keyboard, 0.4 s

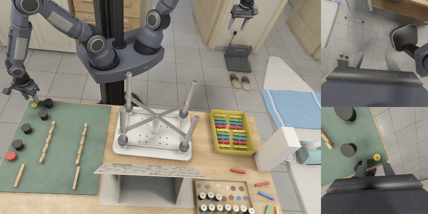R -539 983 744, 0 100 0, -94 0 33, 46. L 503 678 1108, 0 100 0, -99 0 -13, 65. Base. Camera 1061, 10 79 61, 99 -13 0

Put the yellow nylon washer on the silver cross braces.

R> a6 f9 w6 e1
